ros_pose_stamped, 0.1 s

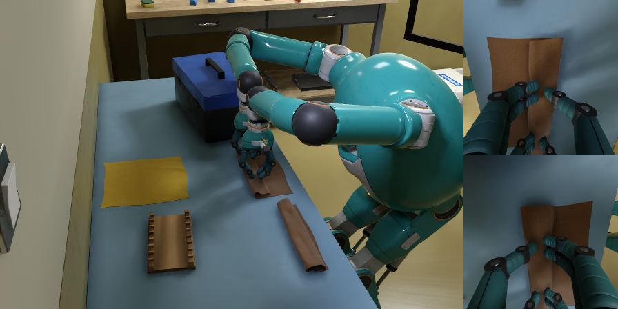R 430 -69 32, 1 0 -100, -100 1 -1, 8, tips 0 -14 145, 12 11 145, -12 11 146. L 433 47 32, 1 0 -100, 100 0 1, 7, tips 0 14 146, 12 -10 145, -12 -10 146. Base. Camera 745 1181 788, -18 -84 -51, -98 21 0
right_pose: {position: {x: 0.4304, y: -0.0691, z: 0.0323}, orientation: {x: -0.703, y: 0.711, z: -0.002, w: 0.003}}
right_gripper: {position: 0.0081}
right_thumb: {thumb_x: 0.0000, thumb_y: -0.0141, thumb_z: 0.1454}
right_index: {index_x: 0.0115, index_y: 0.0111, index_z: 0.1455}
right_middle: {middle_x: -0.0115, middle_y: 0.0111, middle_z: 0.1455}
left_pose: {position: {x: 0.4332, y: 0.0473, z: 0.0321}, orientation: {x: 0.709, y: 0.705, z: 0.001, w: 0.004}}
left_gripper: {position: 0.0074}
left_thumb: {thumb_x: 0.0000, thumb_y: 0.0141, thumb_z: 0.1457}
left_index: {index_x: 0.0115, index_y: -0.0104, index_z: 0.1454}
left_middle: {middle_x: -0.0115, middle_y: -0.0104, middle_z: 0.1456}
base: {forward: 0.0000, left: 0.0000, turn_left: 0.000}

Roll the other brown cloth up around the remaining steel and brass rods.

right_pose: {position: {x: 0.4174, y: -0.0692, z: 0.0303}, orientation: {x: -0.703, y: 0.711, z: -0.001, w: 0.001}}
right_gripper: {position: 0.0103}
right_thumb: {thumb_x: 0.0000, thumb_y: -0.0140, thumb_z: 0.1454}
right_index: {index_x: 0.0115, index_y: 0.0138, index_z: 0.1470}
right_middle: {middle_x: -0.0115, middle_y: 0.0140, middle_z: 0.1470}
left_pose: {position: {x: 0.4202, y: 0.0483, z: 0.0291}, orientation: {x: 0.709, y: 0.706, z: 0.001, w: 0.003}}
left_gripper: {position: 0.0105}
left_thumb: {thumb_x: 0.0000, thumb_y: 0.0149, thumb_z: 0.1456}
left_index: {index_x: 0.0115, index_y: -0.0136, index_z: 0.1466}
left_middle: {middle_x: -0.0115, middle_y: -0.0144, middle_z: 0.1476}
base: {forward: -0.0001, left: 0.0002, turn_left: 0.000}
